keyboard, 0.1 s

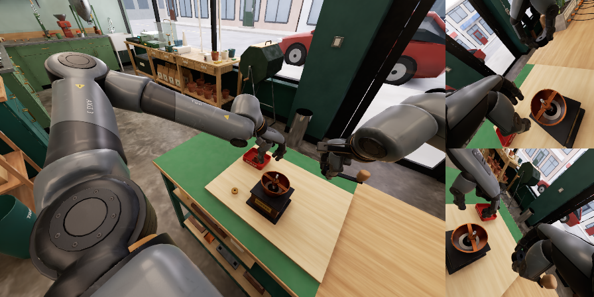R 300 358 314, 8 100 -5, 27 3 96, 17, tips 16 31 122, 25 65 123, 6 63 123, -14 43 57. L 164 407 416, 1 100 0, -94 1 -35, 41, tips 17 -18 124, 26 -75 125, 6 -75 124, -13 -41 66. Camera 1471, 0 66 75, 100 0 0

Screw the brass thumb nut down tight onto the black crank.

R> a18 f4 w12 l1 x15 L> a12 r5 w15 e4 x1
